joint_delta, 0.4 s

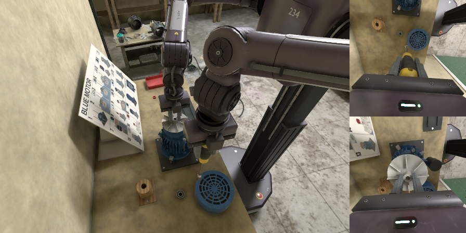R joints 95 11 -110 88 -70 5 77, 470 -7 253, 0 0 -100, -100 0 0, 23. L joints 127 51 -123 114 -78 19 58, 444 247 393, 0 -1 -100, -100 0 0, 33. Torso joints 911. Base. Camera 570 474 821, -13 -65 -75, -97 23 -3

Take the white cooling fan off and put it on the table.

R539621471556507515431477 L501499501499498502500467 T499 B500500500
